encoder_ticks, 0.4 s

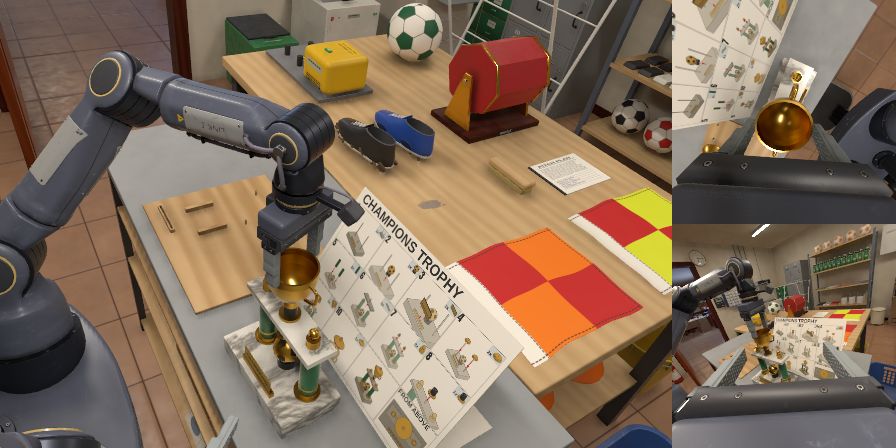R joints 19 -18 -45 120 58 92 64, 284 -344 357, 75 66 -7, 65 -75 -12, 110. L joints -16 46 50 68 136 -98 -7, 445 -54 294, 1 0 -100, -93 -37 -1, 82. Torso joints 539. Base. Camera 155 -562 876, 44 62 -65, 86 -50 10
2260,1840,1532,3409,2710,3095,2776,110,1869,2571,2614,2818,3597,937,1968,82,539,0,0,2048

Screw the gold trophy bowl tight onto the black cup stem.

2259,1841,1532,3409,2710,3095,2775,110,1869,2572,2615,2817,3596,935,1962,98,539,0,0,2048
